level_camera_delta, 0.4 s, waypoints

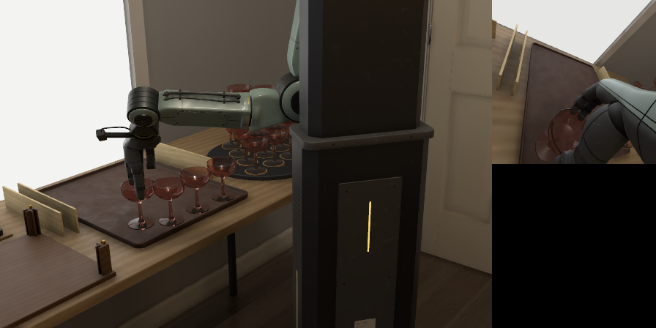R -284 590 1438, 0 100 0, -26 0 97, 76, tips 20 7 149, 31 102 150, 8 101 150, -13 49 71. Camera 1509, -1 35 94, 100 3 0

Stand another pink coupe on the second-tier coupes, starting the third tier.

R504413506500500500485t500514500i499493500m500493500r500501497
